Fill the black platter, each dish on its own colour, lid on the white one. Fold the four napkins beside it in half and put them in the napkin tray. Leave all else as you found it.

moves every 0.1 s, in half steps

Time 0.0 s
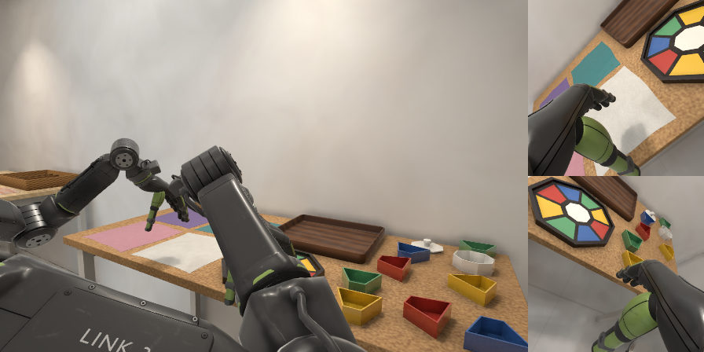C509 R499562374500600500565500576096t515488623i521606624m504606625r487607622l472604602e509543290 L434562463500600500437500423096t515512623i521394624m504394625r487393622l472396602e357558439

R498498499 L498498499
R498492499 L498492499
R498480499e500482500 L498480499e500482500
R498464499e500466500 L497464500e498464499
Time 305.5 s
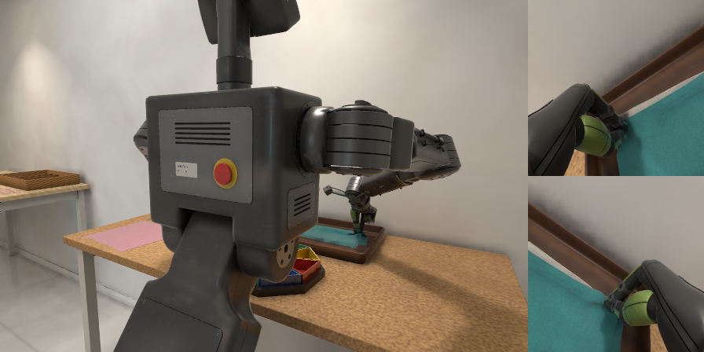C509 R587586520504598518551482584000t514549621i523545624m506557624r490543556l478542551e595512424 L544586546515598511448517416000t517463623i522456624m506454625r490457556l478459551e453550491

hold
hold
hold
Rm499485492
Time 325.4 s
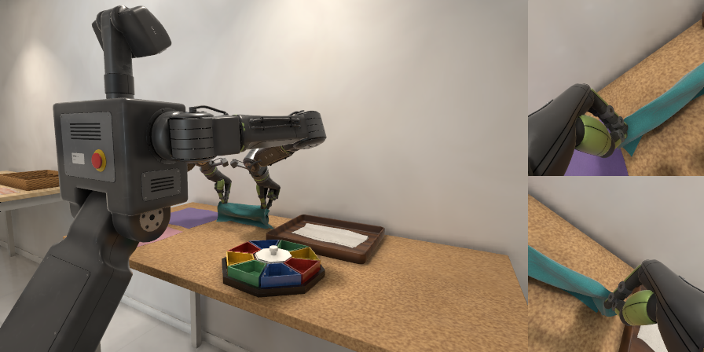C509 R503573548496600505553497585000t514551620i522543623m506558625r490543556l478542551e529498462 L460572575507600498447502415000t517463623i522456624m506454625r490457556l478459551e373548539

R499518498500500500500 L499518498
R499512498 L499512498
R499504498
hold
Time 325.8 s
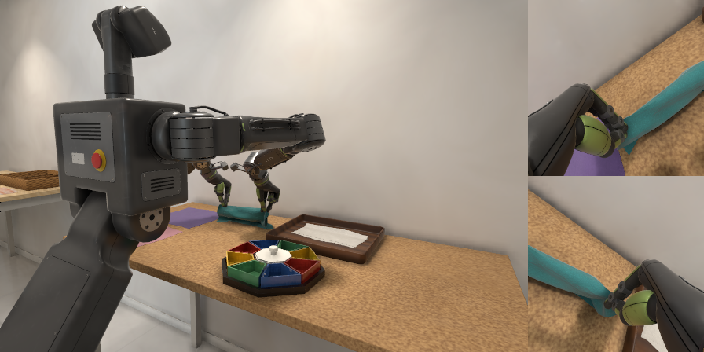C509 R503575548496600505553498585000t514551620i522543623m506558625r490543556l478542551e529500462 L460575575507600498447502415000t517463623i522456624m506454625r490457556l478459551e372550538

hold
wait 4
R497498495 L497498492
R495500492 L494500487
R494502487 L489502483
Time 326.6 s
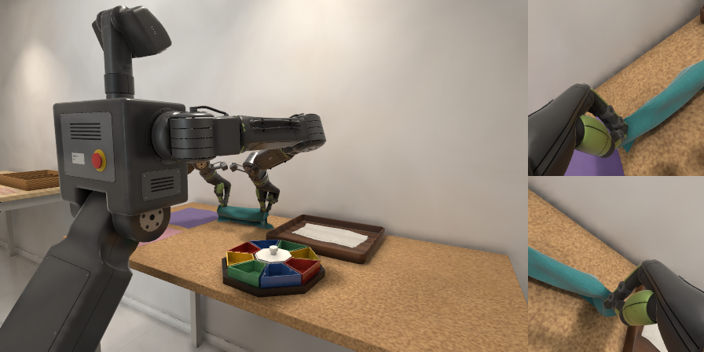C509 R503575547496600505553498585000t514551620i522543623m506558625r490543556l478542551e529500462 L460575573507600498447502415000t517463623i522456624m506454625r490457556l478459551e372550537

R492502484 L488502481
R489502483 L487502480
R488502481 L486502478
R488504481 L485502476501500497500
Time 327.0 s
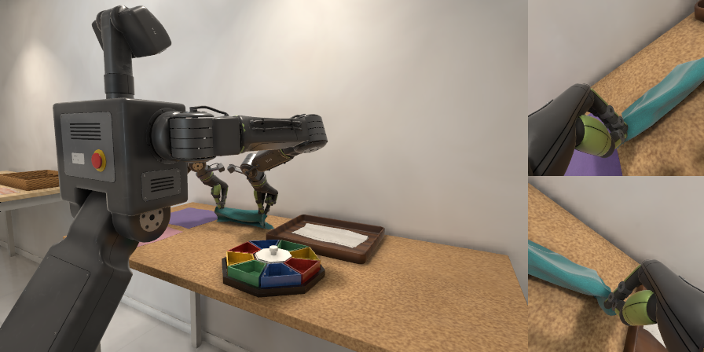C509 R501576543496600505553498585000t514551620i522543623m506558625r490543556l478542551e530500461 L457576569507600498447502415000t517463623i523456624m506454625r490457556l478459551e369552536

R489504483 L486502478
R489506483 L486504478e485502498
R491508485502500499500 L486506478
R489510483 L488506477
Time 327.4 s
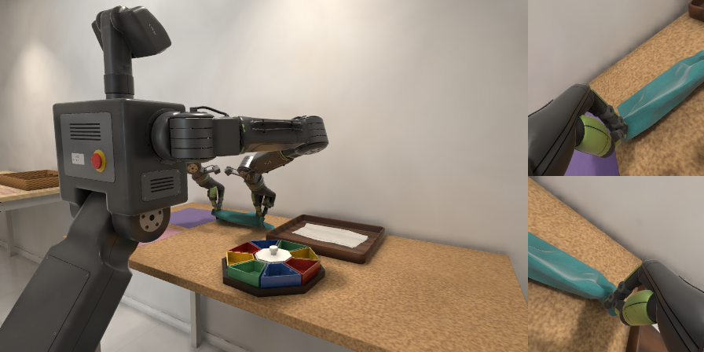C509 R499578540496600506552497585000t513551620i522543623m506558625r490543556l478542551e531501460 L454577565508600498447503415000t517463623i522456624m506454625r490457556l478459551e365553535

R492510484 L488508477
R492510484 L487510480
R492510486 L487510480
R492512486 L489512479
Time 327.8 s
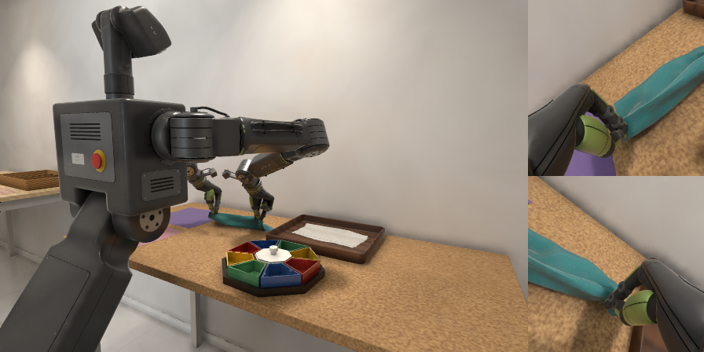C509 R497581537496600506553497585000t514551620i522543623m506558625r490543556l478542551e531503459 L452579560508600498447503415000t517463623i523456624m506454625r490457556l478459551e362554533

R492512486 L487512480
R492512486 L488512481
R493512488 L490514480
R493514488 L490514480
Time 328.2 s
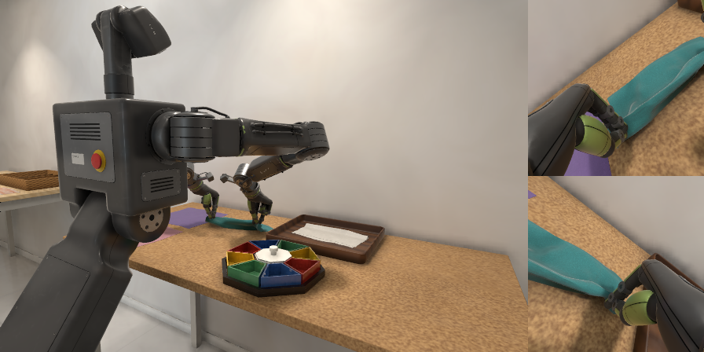C509 R495584535496600506553497585000t514551620i522543623m506558625r490543556l478542551e531505459 L450583556508600498447503415000t517463623i523456624m506454625r490457556l478459551e359556531

R493514488 L489514483
R494512490 L492512486
R495510492e498500504 L493512488
R496508493 L494510490
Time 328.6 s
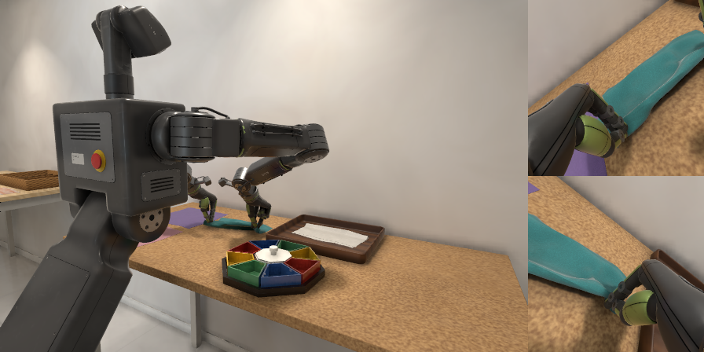C509 R494587533496600506552497585000t513551620i522543623m506558625r490543556l478542551e531507459 L448586554508600498447503415000t517463623i523456624m506454625r490457556l478459551e357558529

R497506495 L495506492
hold
L500500496
hold
